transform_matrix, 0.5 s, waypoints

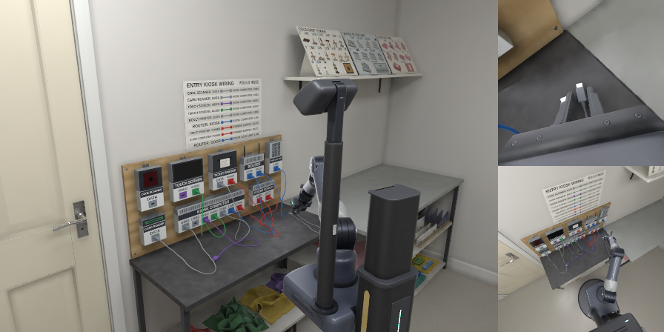R 733 -302 19, 64 -10 -76, -15 -99 0, 26. Base. Camera -827 844 820, 85 -46 -27, -48 -88 0
matrix: 0.751 -0.150 0.643 0.733 -0.114 -0.989 -0.098 -0.302 0.651 0.000 -0.759 0.019; gripper: 0.026
base: 0.000 0.000 0.000

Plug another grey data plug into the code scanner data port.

matrix: 0.753 -0.155 0.640 0.733 -0.120 -0.988 -0.098 -0.302 0.647 -0.003 -0.762 0.017; gripper: 0.001
